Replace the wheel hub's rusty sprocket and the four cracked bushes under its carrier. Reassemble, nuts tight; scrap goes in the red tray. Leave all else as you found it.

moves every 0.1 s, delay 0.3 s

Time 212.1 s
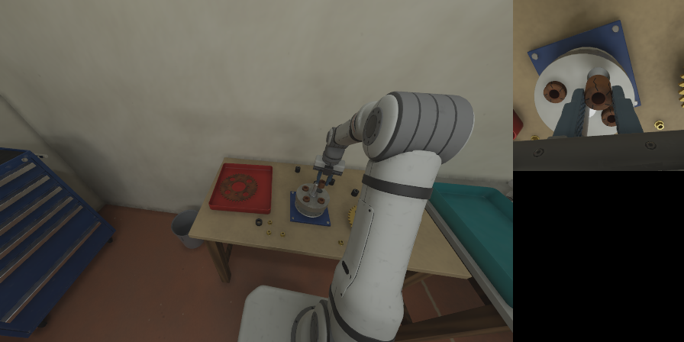C541 R570633383500600501593500463028e552525306 E510542

R497492501500499500500
R491484504500498500500
R479484509500497500500
R468492513500496500500
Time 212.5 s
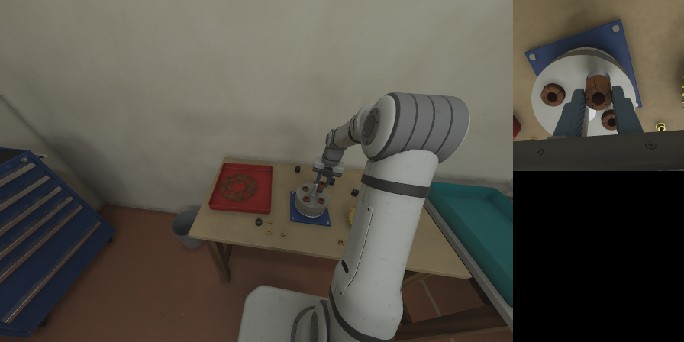C541 R570636382500600500593500463028e552526307 E510542

R459503516500495500500
R454510516500495500500
R452515513500495500500
R452517509500495501500
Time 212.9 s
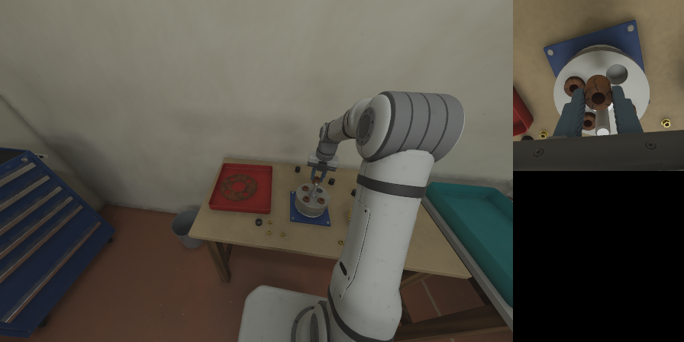C541 R562631386500600500594500467028e548525307 E510542

R452518503500495501500
R452518497501495500500
R452518490500495500500
R453517484500495501500
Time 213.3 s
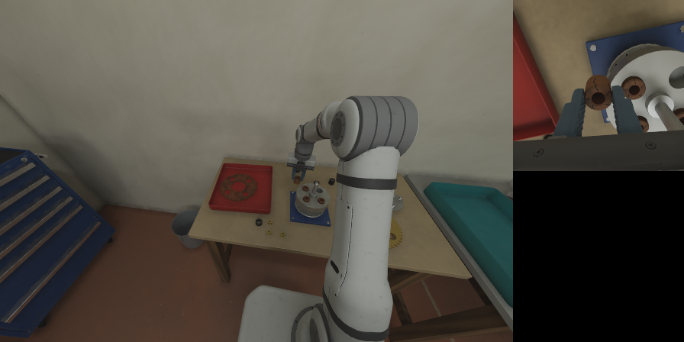C541 R542636391500600499597499474028e540529313 E510542

R456517480500496501500
R458517477500495500500
R461519476500495500500
R466522478500496501500
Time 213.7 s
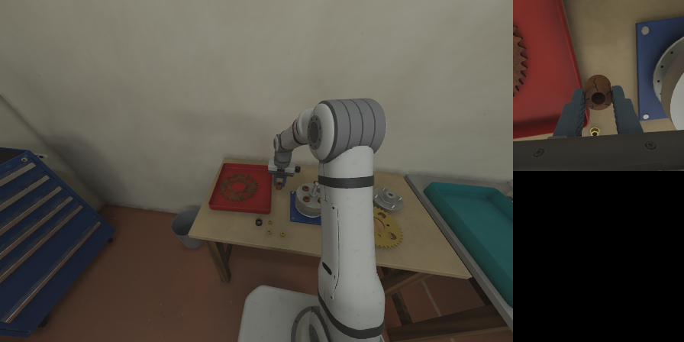C541 R521644388500600500598500482028e531530314 E510542

R478525485500497501500
R490526493
R497522497
R499515499
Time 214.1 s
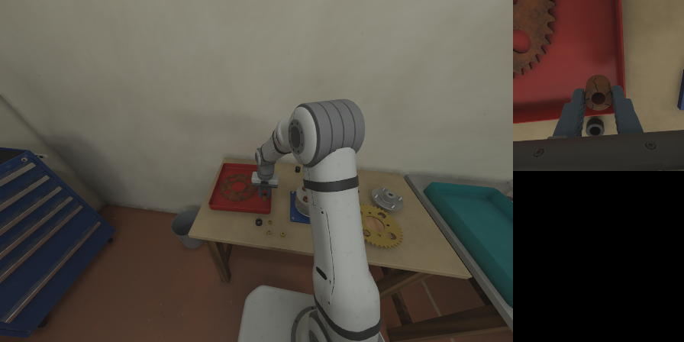C541 R504653378500600500599500488028e523530313 E510542

R500507500500499500500
hold
hold
hold
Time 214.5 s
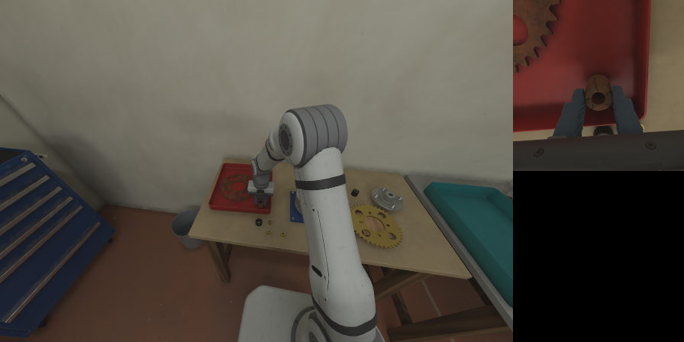C541 R502662376500600500599500489028e520534317 E510542

hold
R500502500
R500503500
R500504500
R500504499
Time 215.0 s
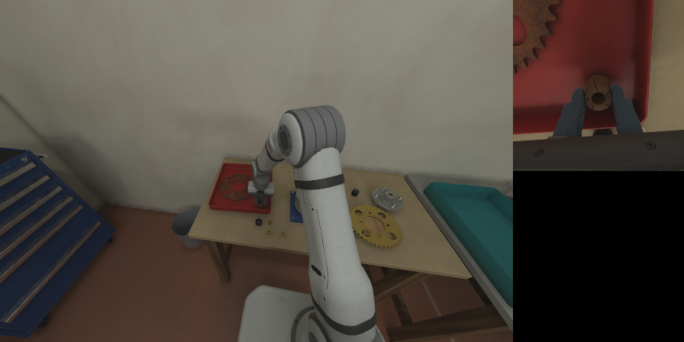C541 R502663377500600500600500490028e520534318 E510542

R500505499
R500500500
hold
hold
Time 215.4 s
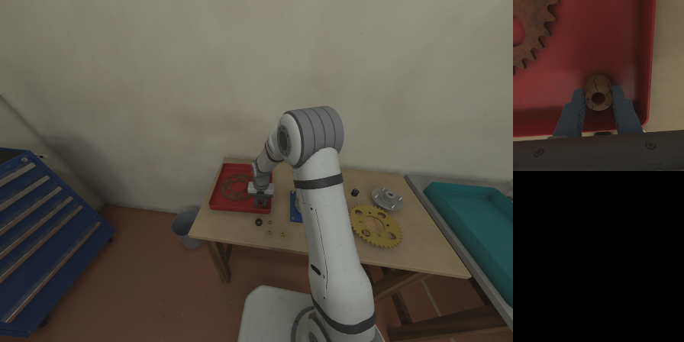C541 R502664377500600500600500490028e520535318 E510542

hold
hold
hold
R500500499500500500516
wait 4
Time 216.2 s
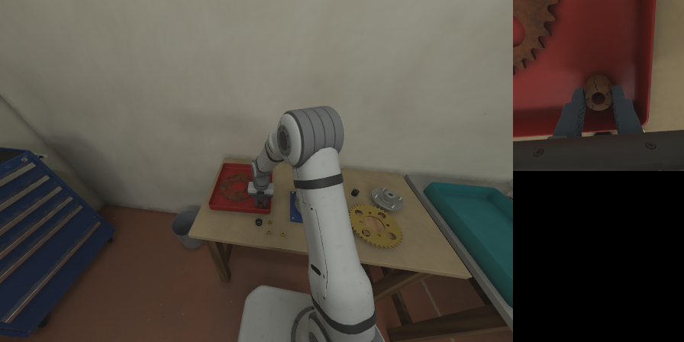C541 R502664377500600500600500490028e520535318 E510542

hold
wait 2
R501490501500500500504
R503480502
R513478509500501500500
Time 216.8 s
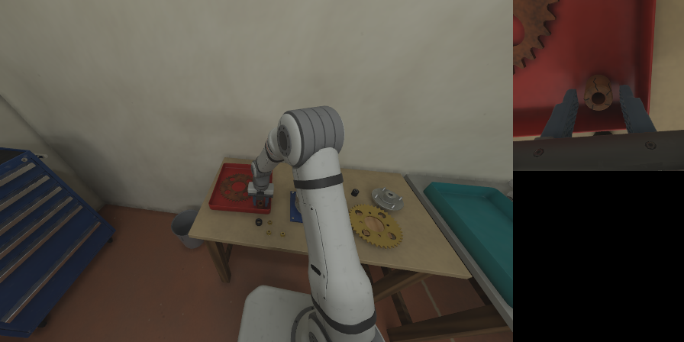C541 R502664376500600500600500490044e520535318 E510542

R523483518
R533490526
R540494529500501500500
R544496529
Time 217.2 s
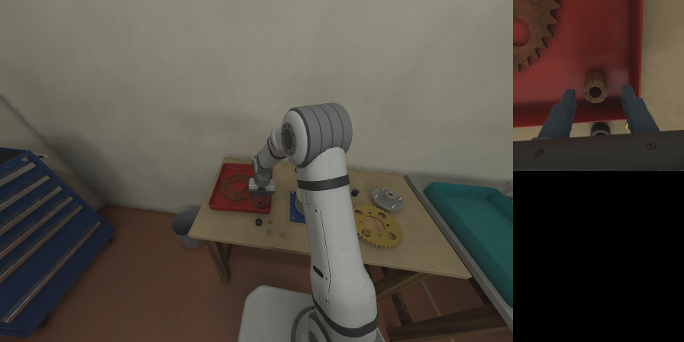C541 R504658378500600500599500490048e522532316 E510542

R544497529
R545497527500501499500
R546497525
R548496523501501500500
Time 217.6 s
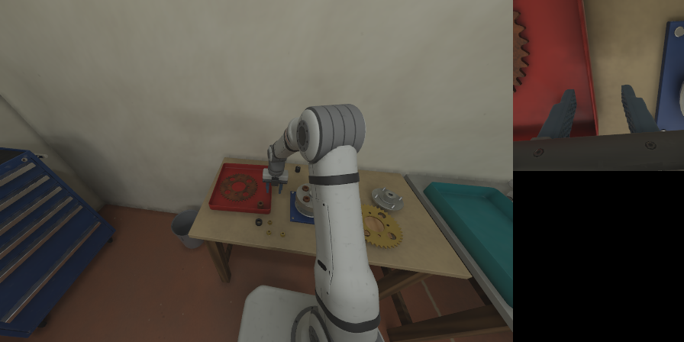C541 R518655388500600500599500489048e530535320 E510542

R549496521501501500500
R549497518
R549497517500501499500
R550497515
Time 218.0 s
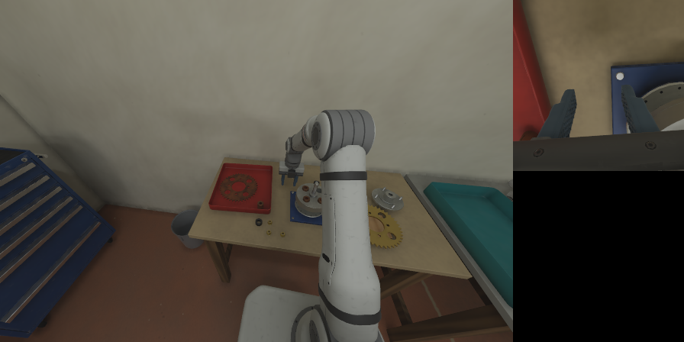C541 R537653399500600499599500488048e540539326 E510542

R551497513500501500500
R547501510500501500500
R541505509
R527511506
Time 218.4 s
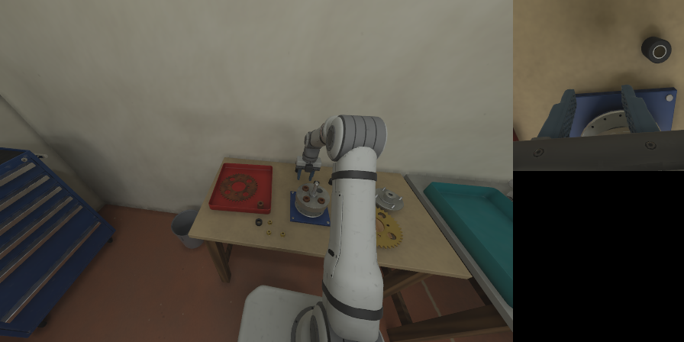C541 R561652408500600500599500486048e550544330 E510542

R513514503
R503509500
R500503500
hold
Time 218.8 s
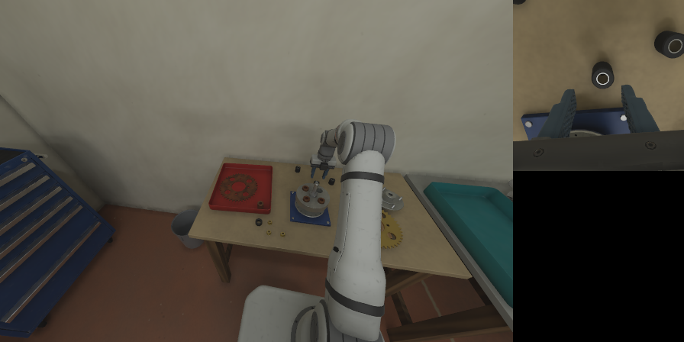C541 R578654412500600500599500485048e559550333 E510542

hold
R499510500
R499519500
R499521500
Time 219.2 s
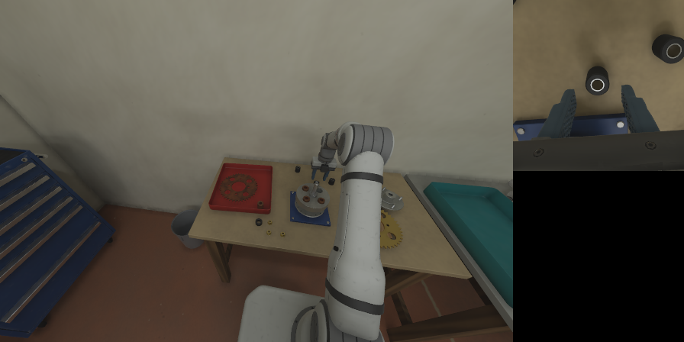C541 R579656412500600500599500485048e559551334 E510542

R500516500
R500509500
hold
hold
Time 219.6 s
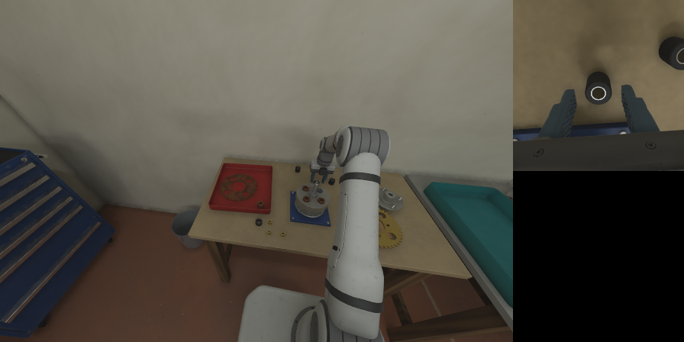C541 R579663412500600500599500485048e560554336 E510542

hold
R500499500500500500460
R500500500500500500460
R500500499500500500460
R500500499500500500460
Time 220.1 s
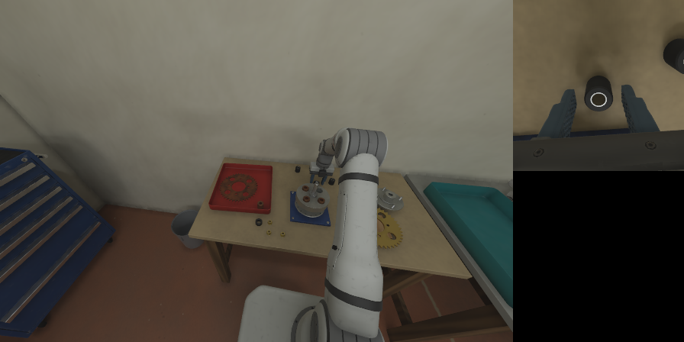C541 R579665413500600500599500485048e560556337 E510542

hold
hold
hold
R500499500
